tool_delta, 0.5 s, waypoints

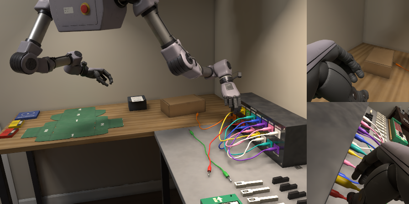R 376 458 1289, 9 100 1, 6 1 -100, 23, tips 15 28 124, 22 66 125, 5 66 125, -11 40 66, -27 37 59. L -278 344 1554, 63 75 -20, -51 21 -83, 22, tips 15 -28 124, 22 -65 125, 5 -66 125, -11 -40 66, -27 -38 59. Base. Camera 596, -2 29 96, 100 6 0

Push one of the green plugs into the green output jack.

R475509467505489473499t500500500i500500500m500500500r500500500l500500499 L500500500500500500501t500500501i500500500m500499499r500500500l500500500 B500500500
